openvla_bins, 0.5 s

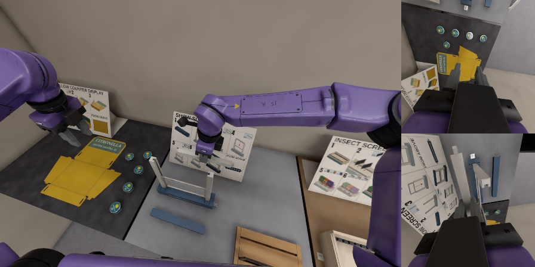R 14 83 525, -8 64 76, -28 72 -63, 15. L -371 10 458, -8 64 76, -28 72 -63, 36. Base. Camera 768, 0 -66 -75

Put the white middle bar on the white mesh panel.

80 142 120 128 128 128 0 128 128 128 128 128 128 97 128 128 128
